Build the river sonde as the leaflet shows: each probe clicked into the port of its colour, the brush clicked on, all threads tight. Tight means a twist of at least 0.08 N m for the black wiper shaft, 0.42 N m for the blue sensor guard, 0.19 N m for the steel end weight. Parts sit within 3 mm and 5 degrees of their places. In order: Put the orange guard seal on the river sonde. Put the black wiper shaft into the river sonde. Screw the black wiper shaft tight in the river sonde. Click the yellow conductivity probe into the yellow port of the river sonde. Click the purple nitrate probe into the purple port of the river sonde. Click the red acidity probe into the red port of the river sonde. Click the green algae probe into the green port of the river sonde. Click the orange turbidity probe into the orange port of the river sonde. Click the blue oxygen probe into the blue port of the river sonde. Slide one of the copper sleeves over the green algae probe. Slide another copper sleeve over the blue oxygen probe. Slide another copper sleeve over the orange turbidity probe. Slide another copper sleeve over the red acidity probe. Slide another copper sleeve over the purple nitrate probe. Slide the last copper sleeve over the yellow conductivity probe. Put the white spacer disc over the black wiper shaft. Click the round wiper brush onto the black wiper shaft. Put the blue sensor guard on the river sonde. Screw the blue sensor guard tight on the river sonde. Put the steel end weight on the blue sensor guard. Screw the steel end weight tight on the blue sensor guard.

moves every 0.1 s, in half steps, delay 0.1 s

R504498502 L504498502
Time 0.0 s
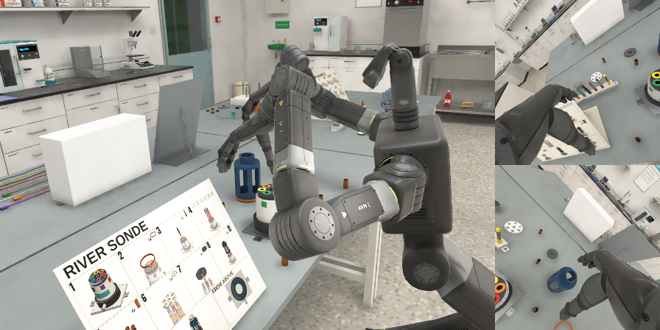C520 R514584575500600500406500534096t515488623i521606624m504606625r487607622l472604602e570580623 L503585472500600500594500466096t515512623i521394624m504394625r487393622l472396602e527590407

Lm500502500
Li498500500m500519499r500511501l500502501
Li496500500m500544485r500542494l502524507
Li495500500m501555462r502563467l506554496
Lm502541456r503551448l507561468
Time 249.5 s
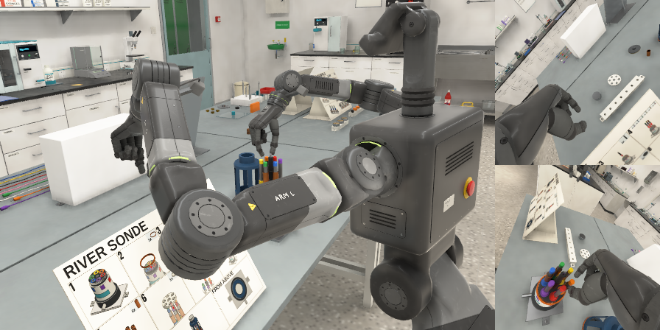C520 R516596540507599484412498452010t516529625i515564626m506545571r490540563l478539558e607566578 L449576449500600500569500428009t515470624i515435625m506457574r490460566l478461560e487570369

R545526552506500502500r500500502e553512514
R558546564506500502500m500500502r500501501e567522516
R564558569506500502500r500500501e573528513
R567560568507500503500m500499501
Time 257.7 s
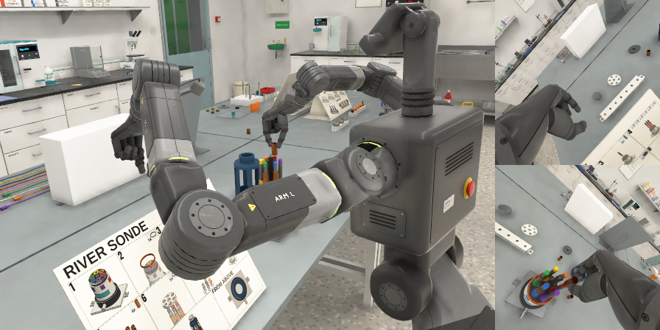C520 R522592539498600501414497551004t517534625i515561627m506545564r490542557l478541552e606553576 L449576449500600500569500428009t515470624i515435625m506457574r490460566l478461560e487570369

hold
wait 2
R504506502501500503500
R504512500502500505500t500508498i502489497
R504516500
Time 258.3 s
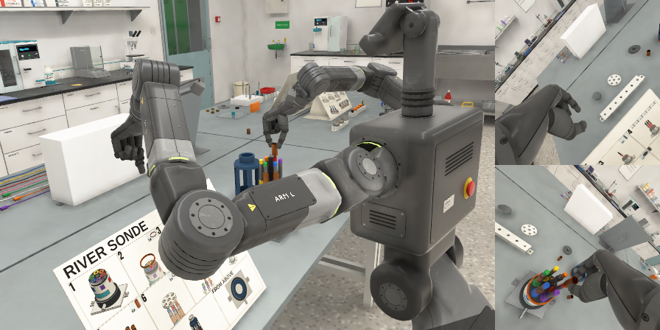C520 R522593540497600502414496551004t517534625i515561627m506545564r490542557l478541552e607554576 L449576449500600500569500428009t515470624i515435625m506457574r490460566l478461560e487570369

R504512502
R501508503
hold
hold
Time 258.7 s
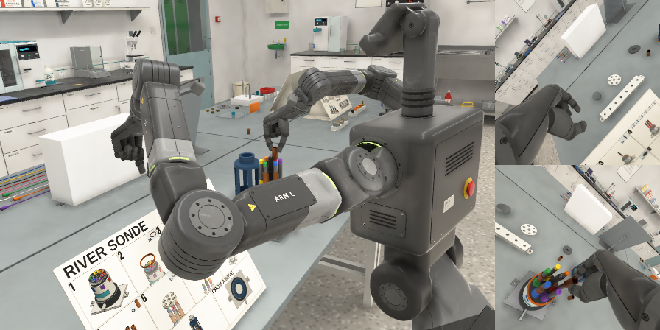C520 R522595540496600502414495551005t517533625i516560627m506545564r490542557l478541552e607556577 L449576449500600500569500428009t515470624i515435625m506457574r490460566l478461560e487570369

hold
R506516502493500506500
R507534505485500511500t499509497
R507544505479500513500
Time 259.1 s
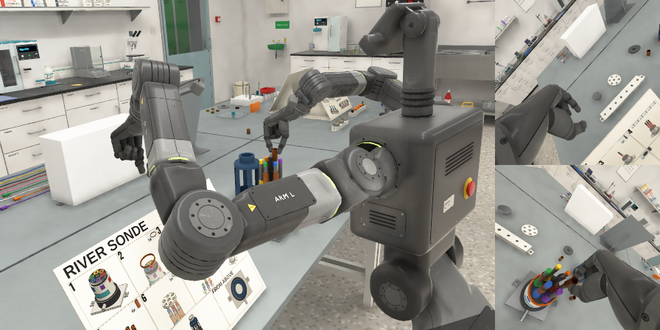C520 R522597540493600499415495552005t517533625i516560627m506545564r490542557l478541552e608557577 L449576448500600500569500428009t515470624i515435625m506457574r490460566l478461560e487570369

R507542505479498513500
R506540502
R502530501494500504500
R500516500
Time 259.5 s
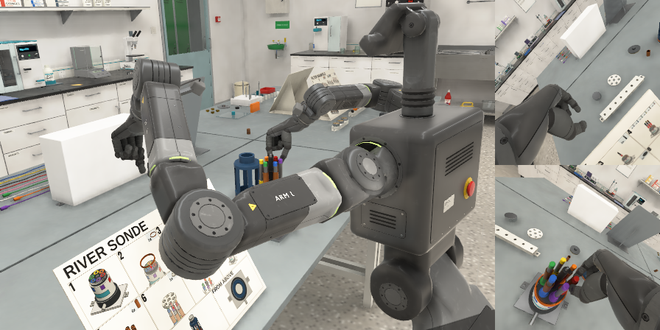C520 R523606540487598488414494552005t515533625i516560627m506545564r490542557l478541552e615567580 L449576449500600500569500428009t515470624i515435625m506457574r490460566l478461560e487570369

R502506501500500500500
Re502494501
hold
hold
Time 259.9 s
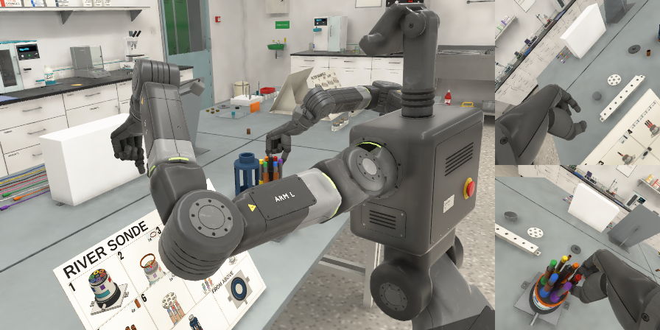C520 R523608540486598488415494552005t515533625i516560627m506545564r490542557l478541552e615568580 L449576449500600500569500428009t515470624i515435625m506457574r490460566l478461560e487570369

Rt502507498i501492497
Rt500502499i500497499
Rt500499500i500501500
Ri500502500
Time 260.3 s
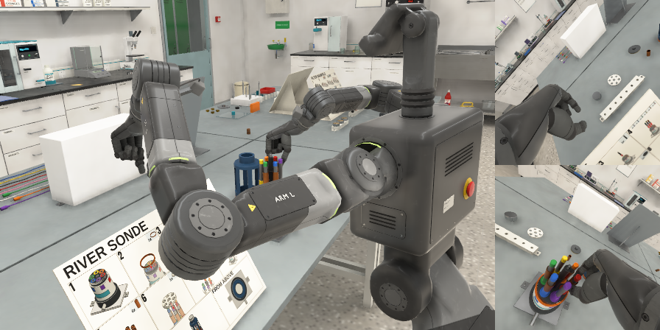C520 R523608540486598488415494552006t515532625i516560626m506545565r490542557l478541552e615567580 L449576449500600500569500428009t515470624i515435625m506457574r490460566l478461560e487570369

Rt500499500i500502500
Rt500498500i500502500
Rt500496500i499505500m500500501r500500501l500499501
Rt500498500i499504500m500499505r500500502l500499504
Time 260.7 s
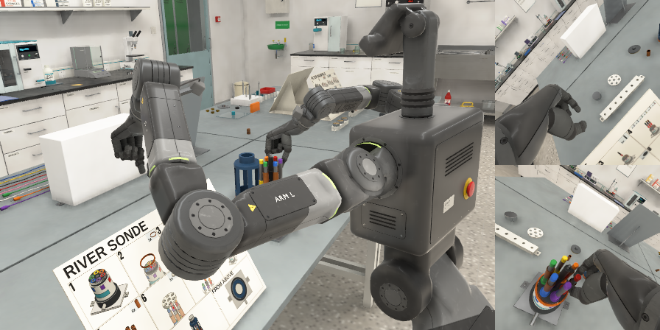C520 R523608540486598488415495552009t515530625i516562626m506545565r490542557l478541552e615567580 L449576449500600500569500428009t515470624i515435625m506457574r490460566l478461560e487570369

Rt500500499i500502499m500500504r500497504
Rt500501500i500499499m500499507r500499506
R502494501t500501500l500500502
R502478501m500499504r500501503
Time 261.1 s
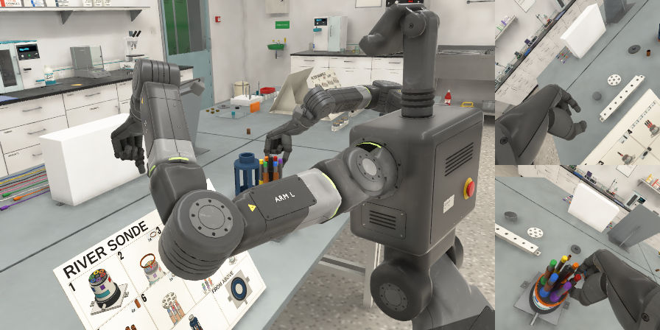C520 R523608540486598488415495552011t515529624i515565626m507544571r490540563l478540556e615567580 L449576449500600500569500428009t515470624i515435625m506457574r490460566l478461560e487570369

R502458501m500500502r500500502l500500502
R502442501
R503438503l501500501
R503460512501498498500r500500501
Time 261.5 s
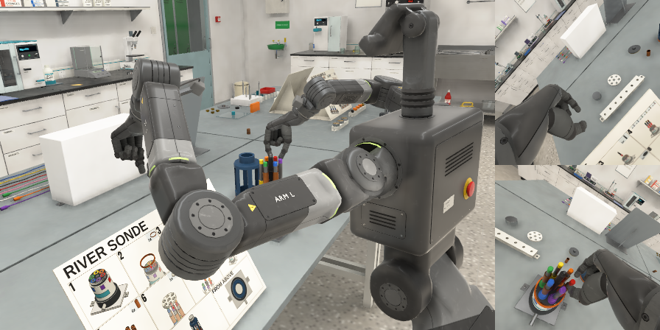C520 R523599540486598488415494552010t515529625i515565625m507543574r490540565l478540558e615564580 L449576449500600500569500428009t515470624i515435625m506457574r490460566l478461560e487570369

R505494524503496497500l501499501
R508532538504494495500e522512505
R510560548506492496500e531528509
R511578557507492494500e531540509
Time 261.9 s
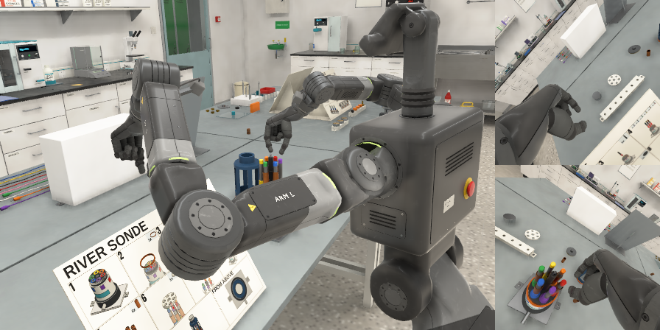C520 R524600546489599490413496549010t515529625i515565625m507543574r490540566l479539559e617563580 L449576448500600500569500428009t515470624i515435625m506457574r490460566l478461560e487570369

R512586559507492494500e530540506
R511586561507490494500
R511588561508490492500
R511588561508492492500
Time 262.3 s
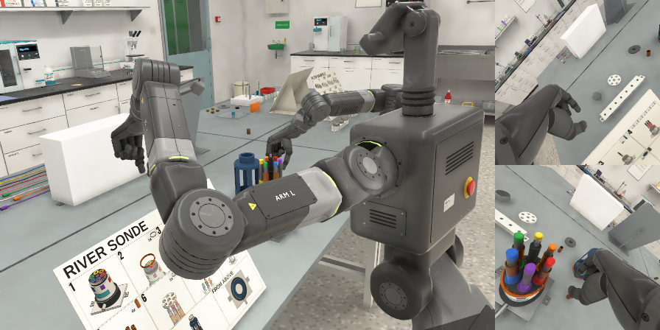C520 R526618558495600494409498542010t515529625i515565625m507543574r490540566l479539559e624571582 L449576449500600500569500428009t515470624i515435625m506457574r490460566l478461560e487570369

R510586559509492495500
R510584552506492496500
R509576541506494496500
R507564525503496497500e503524499
